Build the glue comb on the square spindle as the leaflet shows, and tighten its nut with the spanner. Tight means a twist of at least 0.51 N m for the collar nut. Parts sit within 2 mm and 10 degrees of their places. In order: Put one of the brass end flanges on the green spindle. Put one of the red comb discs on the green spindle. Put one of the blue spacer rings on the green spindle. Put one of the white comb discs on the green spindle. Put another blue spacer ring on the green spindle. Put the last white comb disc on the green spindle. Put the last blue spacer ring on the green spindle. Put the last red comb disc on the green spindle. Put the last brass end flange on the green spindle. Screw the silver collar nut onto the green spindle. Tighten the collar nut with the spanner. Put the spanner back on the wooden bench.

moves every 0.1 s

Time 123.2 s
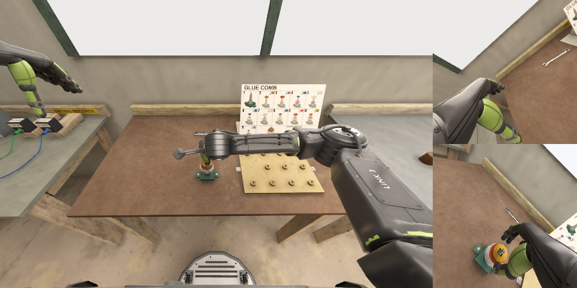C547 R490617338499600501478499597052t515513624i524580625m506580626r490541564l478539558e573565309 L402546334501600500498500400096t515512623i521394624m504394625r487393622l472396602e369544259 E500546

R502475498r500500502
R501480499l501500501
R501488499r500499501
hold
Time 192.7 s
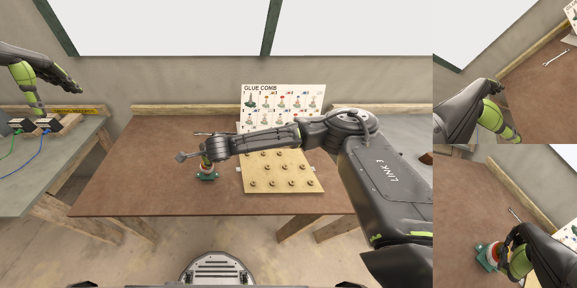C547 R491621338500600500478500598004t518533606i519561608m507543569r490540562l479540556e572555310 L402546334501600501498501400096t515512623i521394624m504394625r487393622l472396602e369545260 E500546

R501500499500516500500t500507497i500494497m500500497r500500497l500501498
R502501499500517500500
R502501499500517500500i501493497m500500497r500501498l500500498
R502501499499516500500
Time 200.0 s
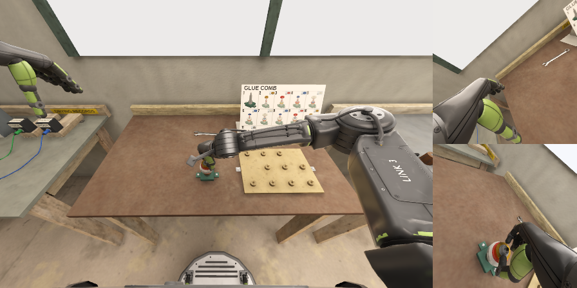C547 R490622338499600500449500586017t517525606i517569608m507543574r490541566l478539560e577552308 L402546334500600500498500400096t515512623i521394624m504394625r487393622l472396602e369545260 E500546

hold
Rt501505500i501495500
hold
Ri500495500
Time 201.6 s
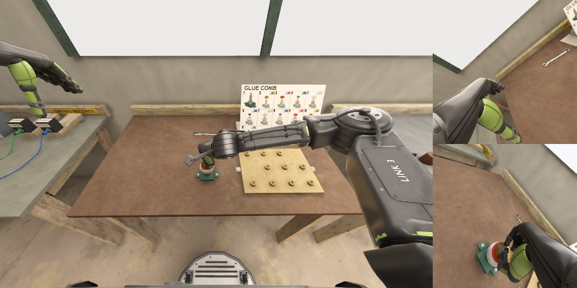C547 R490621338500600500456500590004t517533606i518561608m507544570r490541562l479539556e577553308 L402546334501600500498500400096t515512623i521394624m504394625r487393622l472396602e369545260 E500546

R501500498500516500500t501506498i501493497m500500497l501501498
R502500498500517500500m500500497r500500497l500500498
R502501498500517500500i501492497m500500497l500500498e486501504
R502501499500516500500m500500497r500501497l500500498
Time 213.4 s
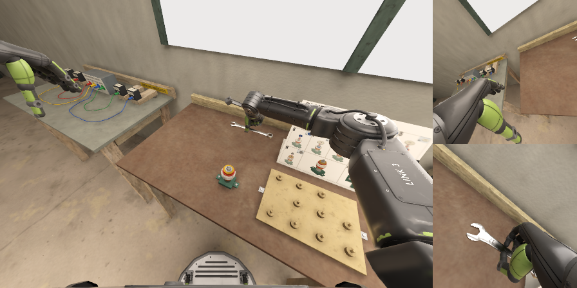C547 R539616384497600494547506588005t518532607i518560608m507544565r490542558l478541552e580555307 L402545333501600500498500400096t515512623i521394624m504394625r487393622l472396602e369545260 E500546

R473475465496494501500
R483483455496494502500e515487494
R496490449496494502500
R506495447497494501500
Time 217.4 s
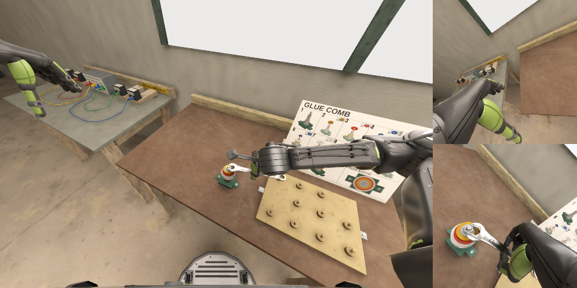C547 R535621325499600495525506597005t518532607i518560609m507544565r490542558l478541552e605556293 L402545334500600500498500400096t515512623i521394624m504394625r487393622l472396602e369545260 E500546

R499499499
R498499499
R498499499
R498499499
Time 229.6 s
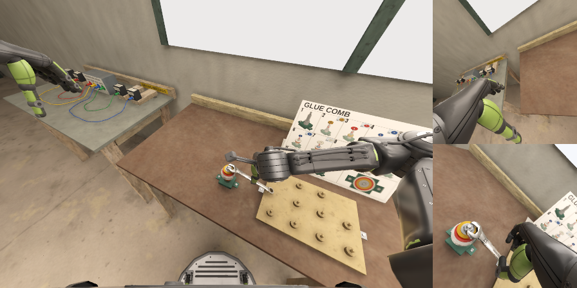C547 R535619323499600498531502595018t517524607i517570608m506544574r490541564l478540557e604558294 L402545334501600500498500400096t515512623i521394624m504394625r487393622l472396602e369545260 E500546

R501495498503500499500r500500502
R501497499
Rr500499501l500500501
Rr500499501
Rl500499501
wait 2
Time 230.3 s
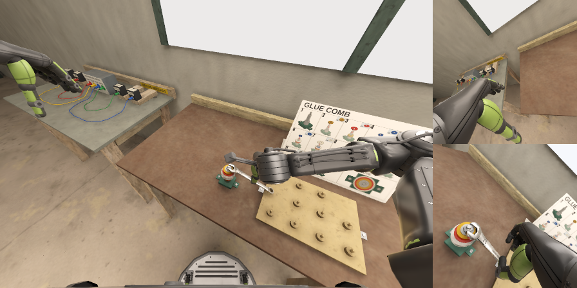C547 R535618322500600500531500595018t517524606i517570608m506544574r490540566l478539560e603557294 L402545334501600500498500400096t515512623i521394624m504394625r487393622l472396602e369545260 E500546

R501500499501500502500
R501502499501500505500
R502504499502500510500
R502506499503500514500
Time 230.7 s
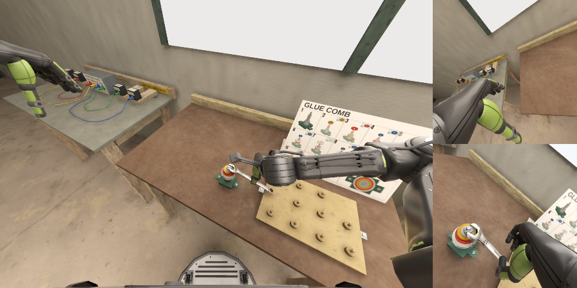C547 R535620323490599503531501595018t517524606i517570608m506544574r490540566l478539560e607559291 L402545334501600500498500400096t515512623i521394624m504394625r487393622l472396602e369545260 E500546

R502507499504501515500
R502508500504501516500
R501509500504500516500
R501510499504500516500e517508476
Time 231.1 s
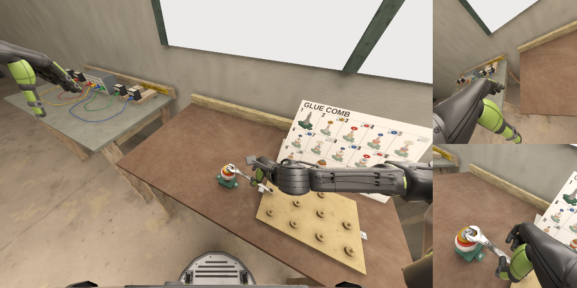C547 R534624323467594509532502595018t517524606i517570608m506544574r490540566l478539560e616564280 L402545334501600501498501400096t515512623i521394624m504394625r487393622l472396602e368545260 E500546

R499511500503500513500
R498512500503500510500
R497510500
R497509500500501502500
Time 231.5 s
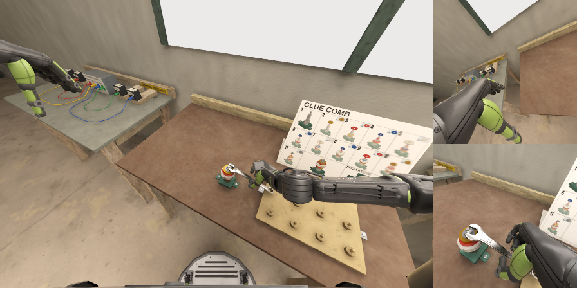C547 R533628324456589512532503595018t517524606i517570608m506544574r490540566l478539560e619568275 L402545334500600500498500400096t515512623i521394624m504394625r487393622l472396602e368545260 E500546

R496507500
R497505500
R498503500
R500501499
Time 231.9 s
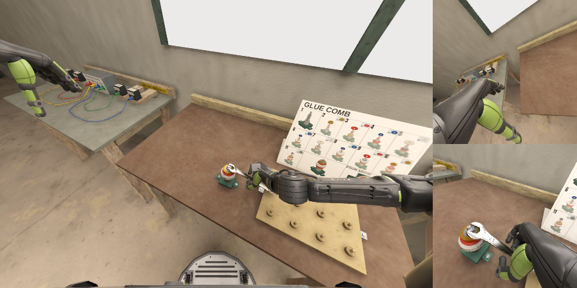C547 R531631324456589512532504595018t517524606i517570608m506544574r490540566l478539560e617570277 L402545334500600500498500400096t515512623i521394624m504394625r487393622l472396602e369545260 E500546

hold
hold
Rt500505500i500495500
hold
Ri501495500
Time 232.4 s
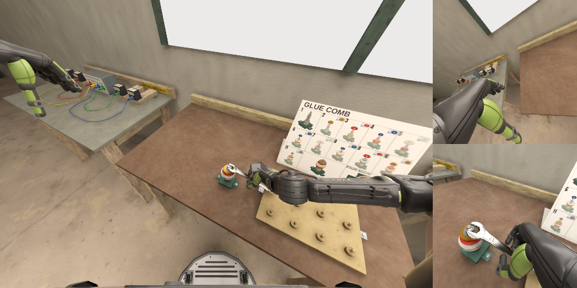C547 R531631324456589512532504595012t517528606i517566608m506544574r490540566l478539560e617570277 L402545334500600500498500400096t515512623i521394624m504394625r487393622l472396602e369545260 E500546

Ri501495500
Rt501501500i501495500
Rt500502500i500495500
Rt500503500i499500500
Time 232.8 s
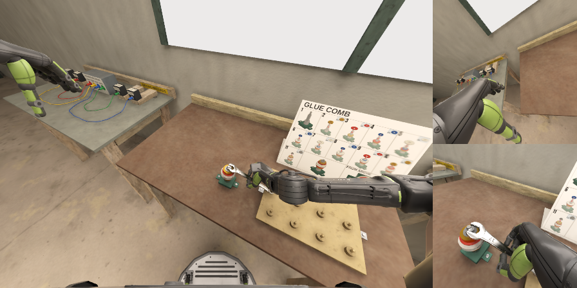C547 R531631324456589512532504595008t517530607i518561608m506544574r490540566l478539560e617570276 L402545334500600500498500400096t515512623i521394624m504394625r487393622l472396602e368545260 E500546

Rt500504500i500501500
Rt500500499i500498499
Rt500501499i501494498m500500498r500501498l501501498
Rt500502499m500500497r500500497
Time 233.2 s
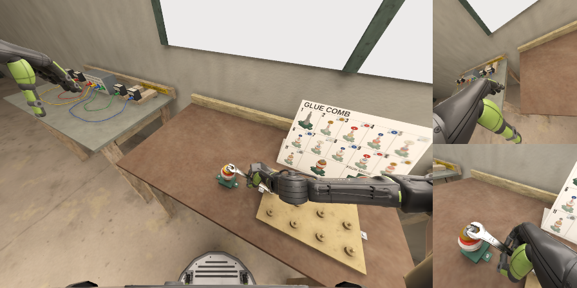C547 R531631324456589512532504595006t517531606i518560608m507544573r490540565l479539558e617570277 L402545334500600500498500400096t515512623i521394624m504394625r487393622l472396602e369545260 E500546

Rt501503499i501495498m500500497r500500497l501501497
Rt501504498m500500497r500500497
Rm500500497r500500497l500500498
Rm500500497r500500497l500500498
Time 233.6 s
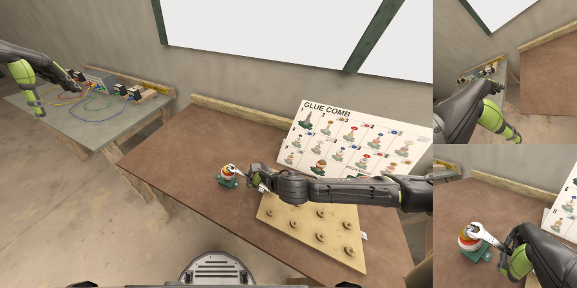C547 R531631324456589512532504595005t518532606i518560608m507544569r490540561l479540555e617570277 L402545334500600500498500400096t515512623i521394624m504394625r487393622l472396602e368545260 E500546

R501498499t500502499m500500497r500500497l500500498
R502496499
R504493499501499500500i501495498m500500497r500501498l500501498
R506491499
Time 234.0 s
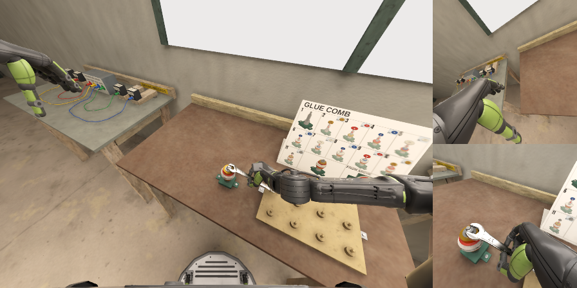C547 R532629324456589512531503595005t518532607i518560608m507544565r490541558l478541553e618569275 L402545334501600500498500400096t515512623i521394624m504394625r487393622l472396602e369545260 E500546

R506490499
R507488499500500497500m500501499r500502499
R507487499499500493500
R506486499497500489500
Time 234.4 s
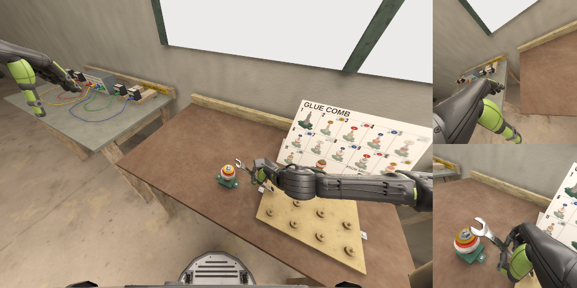C547 R535624324462592511532502595006t518532607i518560608m507545564r490543557l478541552e619566275 L402545334500600501498501400096t515512623i521394624m504394625r487393622l472396602e368545260 E500546

R505486498496501486500e489486519
R506486498496501484500e486483522
R506487498496500483500
R505488498496500484500
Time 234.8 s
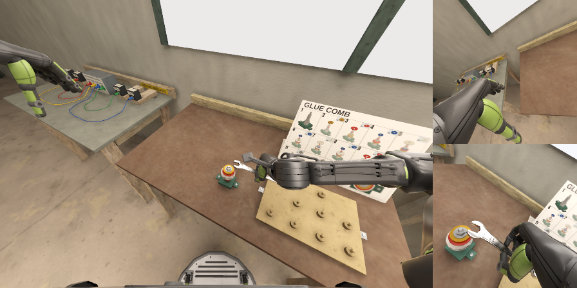C547 R539619323485599505532501595006t518532607i518560608m507545564r490543557l478541552e614560283 L402545334500600500498500400096t515512623i521394624m504394625r487393622l472396602e369545260 E500546

R505488498496500485500
R504490499497500488500
R503494499498500492500
Rt500503499i500496499
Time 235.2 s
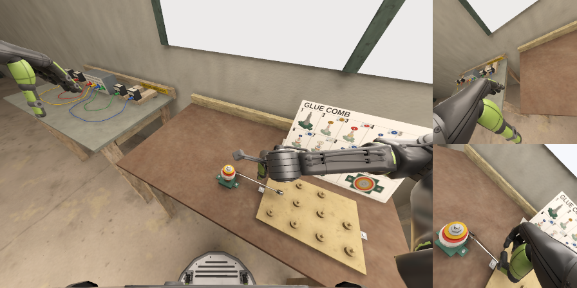C547 R541616323500600500532500595002t518534605i519556606m507545564r490543557l478541552e608556290 L402545334501600500498500400096t515512623i521394624m504394625r487393622l472396602e369545260 E500546

hold
Rt499504501i500497502m500499510r500498509l501498507
Ri500497501
Rt500503501i500497501
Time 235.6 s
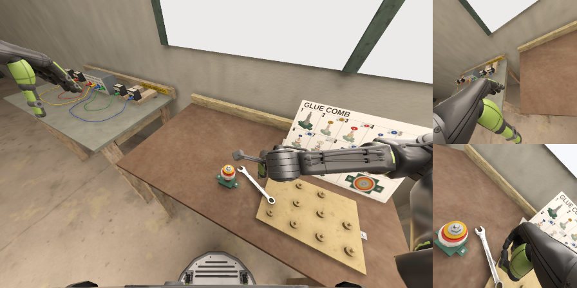C547 R541616323500600500532500595000t517537606i519552608m507543573r490541565l479539559e608556290 L402545334500600500498501400096t515512623i521394624m504394625r487393622l472396602e368545260 E500546

R501500499500501500500t500492500i498512500
R501501500500503500500t500489499i498516500
R500502500500507500500t499489500i498515500
R500505501500512500500t499493501
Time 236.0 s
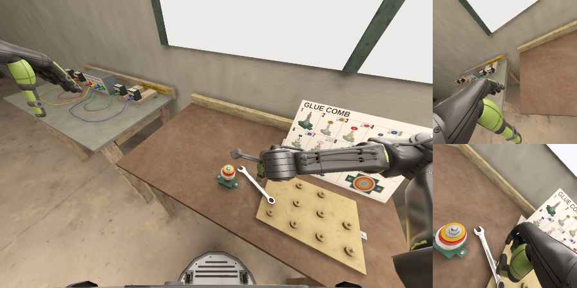C547 R541617323500600500540500592014t517527606i517568608m507544574r490541566l479539559e607557291 L402545334500600500498501400096t515512623i521394624m504394625r487393622l472396602e368545260 E500546

R500507502500516500500
R500508503500518501500
R500508503500518501500e485506511
R500508503500518500500e484501512
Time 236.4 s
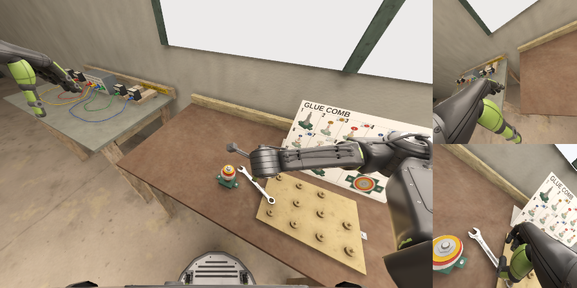C547 R540621325500600500562500578017t516524607i517569608m507544574r490541566l479539559e601560296 L402545334500600500498500400096t515512623i521394624m504394625r487393622l472396602e369545260 E500546

R500509502500518500500e481496513
R500510502499518500500e482495512
R501511503500517500500e483498510
R501515503500516500500e487507507
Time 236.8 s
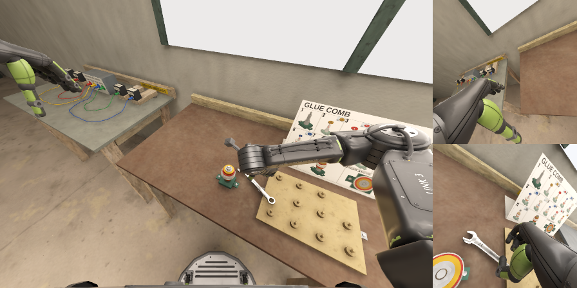C547 R540626326500600501581499559017t516524607i517570608m507544574r490541566l479539559e593559301 L402545334501600500498500400096t515512623i521394624m504394625r487393622l472396602e369544260 E500546

R500521502500514500500e489515505
R500523501500508501500e490514503
R501523499500503500500
R501518499
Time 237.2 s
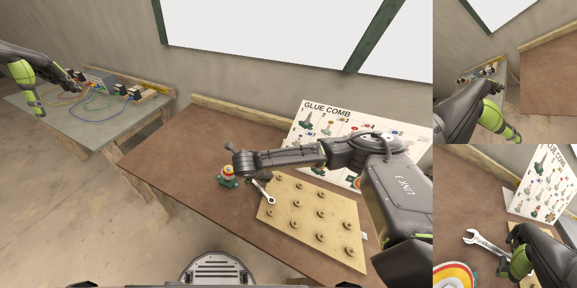C547 R540636327500600500587500550017t516524607i517570608m507544574r490541566l479539559e589565302 L402545334500600500498500400096t515512623i521394624m504394625r487393622l472396602e369545260 E500546

R501512499
R501505499
hold
hold
hold
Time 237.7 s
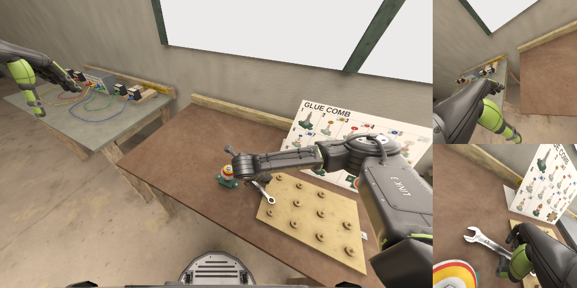C547 R540638327501600500587499550017t516524607i517570608m507544574r490541566l479539559e589567302 L402545334501600500498500400096t515512623i521394624m504394625r487393622l472396602e369545260 E500546

R501504501500500502500
R501509502499500502500
R501511501
R501510500500500501500
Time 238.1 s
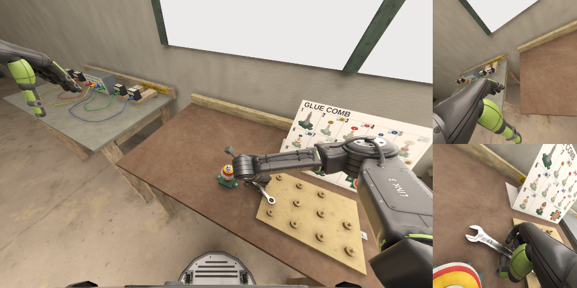C547 R540642328499600499586502550017t516524607i517570608m507544574r490541566l479539559e589568302 L402545334500600500498500400096t515512623i521394624m504394625r487393622l472396602e369545260 E500546

R501506499
R501501499
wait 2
Rt501505500i501495500
hold
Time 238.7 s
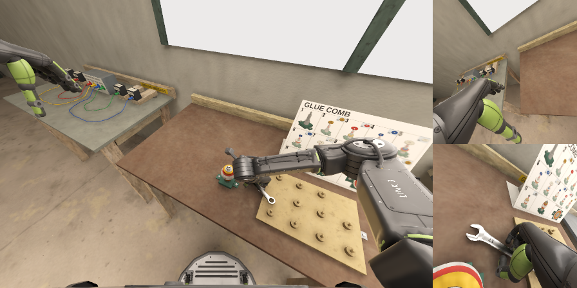C547 R540643328498600499587502550016t517525607i517568608m507544574r490541566l479539559e589570302 L402545334501600500498500400096t515512623i521394624m504394625r487393622l472396602e369545260 E500546

Ri501495500
Ri500495500
Rt500501500i500495500
Rt500502500i500495500
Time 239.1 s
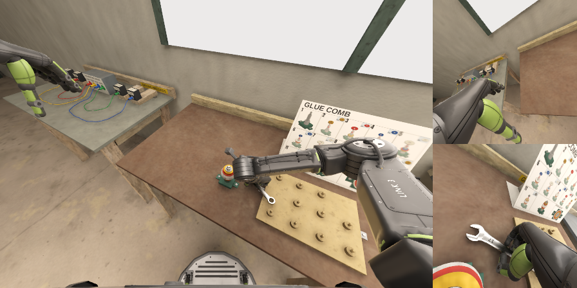C547 R540643328498600499587502550008t517530607i518562608m507544574r490541566l479539559e589569302 L402545334501600500498500400096t515512623i521394624m504394625r487393622l472396602e369545260 E500546

Rt500503499i500500499
hold
Rt500501499i500497499r500500499
Rt500502498i501494498m500500497r500500497l500500498
hold
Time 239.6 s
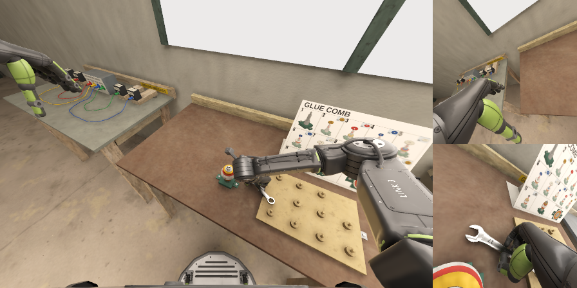C547 R540643328498600499587502550006t517531606i518560608m507544572r490541564l479539558e589569302 L402545334501600500498500400096t515512623i521394624m504394625r487393622l472396602e369545260 E500546

Rt501503498m500500497r500500497l501500497
Ri501495498m500500497r500500497
Rt500503498m500500497r500500497l501501498
Rm500500497r500500497l500500498
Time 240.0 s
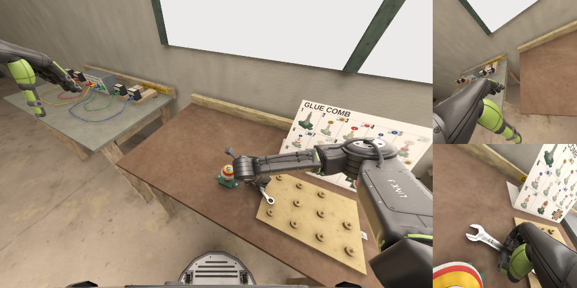C547 R540643328498600499586502550006t518532606i518560608m507544568r490541561l479540555e589569302 L402545334501600500498500400096t515512623i521394624m504394625r487393622l472396602e369545260 E500546

hold
R501501499m500500497r500501498l500501498
hold
R501502499
Rm500501499r499501499l500501499
R501501499
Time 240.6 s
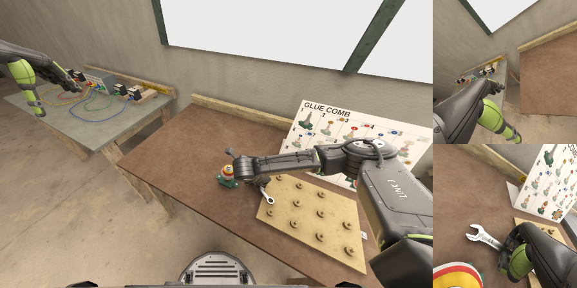C547 R540643328498600500587502550006t518532606i518560608m507544564r490542558l479541553e589570302 L402545334501600501498501400096t515512623i521394624m504394625r487393622l472396602e369545260 E500546

R501499499
R501497499
R501494499
R501491499
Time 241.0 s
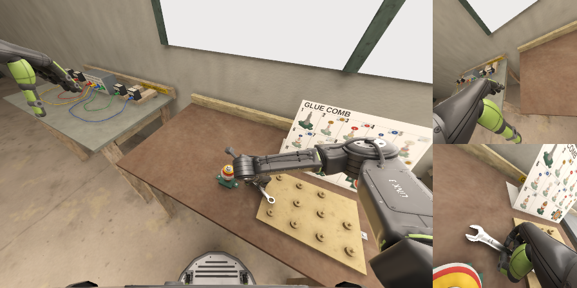C547 R540642327498600499587502550006t518532607i518560608m507545564r490542558l478541552e589569302 L402545334500600500498500400096t515512623i521394624m504394625r487393622l472396602e369545260 E500546

R501490499
R500490499
R500491499
R501493499
